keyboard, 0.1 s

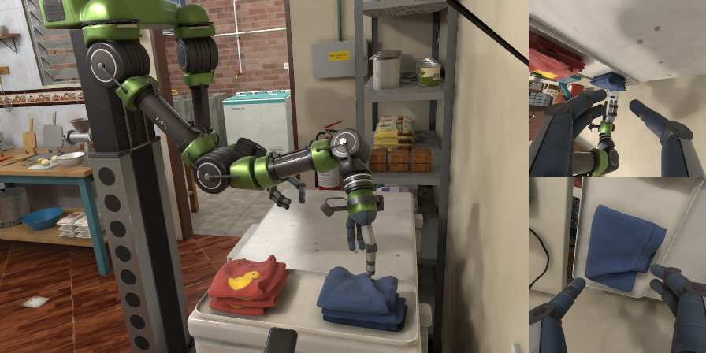R 178 458 812, 2 100 -2, -5 2 100, 90, tips 0 -54 146, 12 53 147, -12 53 147. L 47 446 1139, 36 53 -77, 89 4 45, 31, tips 0 25 146, 12 -24 147, -12 -24 146. Base. Camera 598, -3 30 95, 100 9 0

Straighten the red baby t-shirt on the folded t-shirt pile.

R> a5 r6 w5 q2 L> x1
